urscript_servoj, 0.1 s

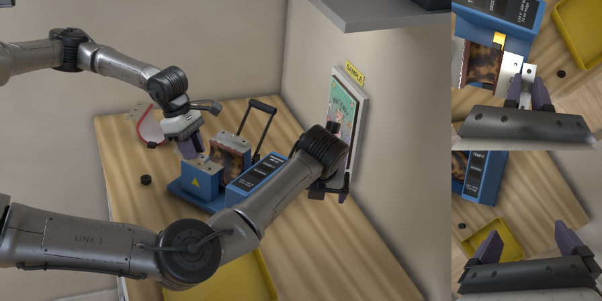R joints 70 11 -52 55 -111 79 -33, 715 -55 236, 20 44 -88, 91 -41 0, 94. L joints 60 55 -69 112 -111 68 8, 517 231 173, 28 -29 -92, -72 -69 0, 21. Torso joints 523. Camera 275 -979 1003, 21 80 -56, 97 -25 2
servoj([1.2193, 0.1940, -0.9129, 0.9516, -1.9313, 1.3809, -0.5769]) # right
rq_move(0) # right
servoj([1.0415, 0.9637, -1.2112, 1.9593, -1.9341, 1.1909, 0.1435]) # left
rq_move(197) # left
set_torso([0.523])

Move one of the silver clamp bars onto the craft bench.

servoj([1.2201, 0.1933, -0.9129, 0.9501, -1.9314, 1.3807, -0.5775]) # right
servoj([0.9677, 0.9394, -1.2352, 2.1007, -2.1443, 1.2318, 0.4930]) # left
rq_move(255) # left
